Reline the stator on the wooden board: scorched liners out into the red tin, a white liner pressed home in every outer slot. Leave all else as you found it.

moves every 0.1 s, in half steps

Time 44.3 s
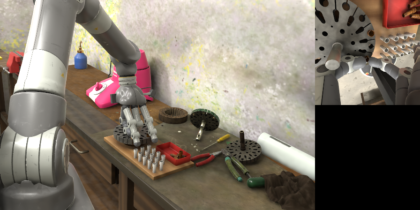C521 R488641534514596474544470415004t500485658i530606671m500512662r470602673e445523474

R498498502487500493500i500495503m500472479r500493504
R498498502489500495500i500495503
R500500502492500497500
Rt500514491
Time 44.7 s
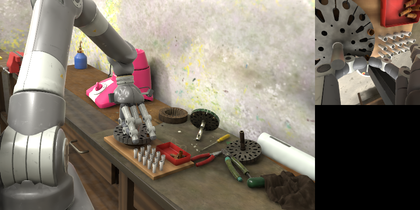C521 R487641534517593467543463418003t500486657i530601674m500512663r470597676e443526478

hold
hold
R504502500510498503500t500510494i500499500m500476482r500499500
R504502498521498510500t500507496m500480485
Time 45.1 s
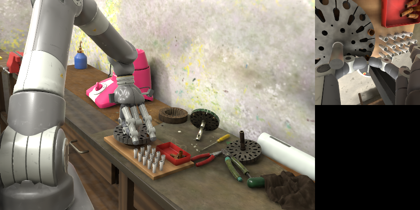C521 R487641534515595472544468416003t500486657i530600675m500512663r470596676e444525476

R506502495528500515500t500505498i500498500m500483488r500499500
R506502495530500515500t500504498i500497501m500486490r500498501
R506500495530500515500i500496502m500488491
R506498497525500514500t500504498i500496502m500489493r500499500
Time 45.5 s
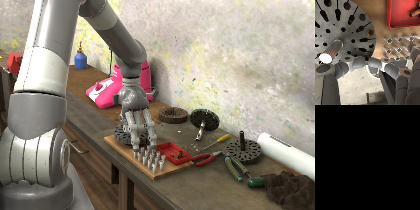C521 R488641533504600493547492412004t500484658i530596676m500511661r470594677e449516466

R504490498519500508500t500504498m500491494
R504476500513500505500i500499500m500492495
R504452500t500504498
R510438497500496502500m500493496
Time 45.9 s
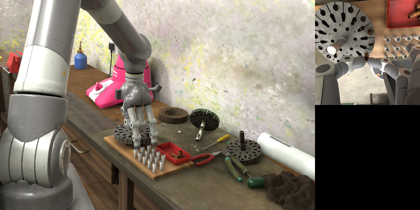C521 R489633533501600500547500412004t500483659i530594676m500511660r470594676e452511459

R547450491500480502500r500501500
R589474483500464500500t500504498i500502499m500494497r500502499
R610498479498458500500r500502499
R607514481500458500500i500503499r500502499
